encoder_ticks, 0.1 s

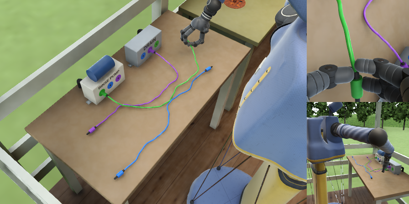R joints 60 96 -85 126 -38 1 84, 531 -479 106, 34 41 -85, 77 40 50, 4, tips 0 -16 159, 15 4 160, -15 16 160. Torso joints 880. Base. Camera 240 773 1274, 22 -55 -81, -93 -37 0
2734,3135,1077,3477,1614,2058,3006,4,0,-16,159,15,4,160,-15,16,160,880,0,0,2048

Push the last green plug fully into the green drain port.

2724,3115,1069,3440,1666,2119,2913,0,0,-1,150,15,-8,153,-15,2,154,880,0,0,2048
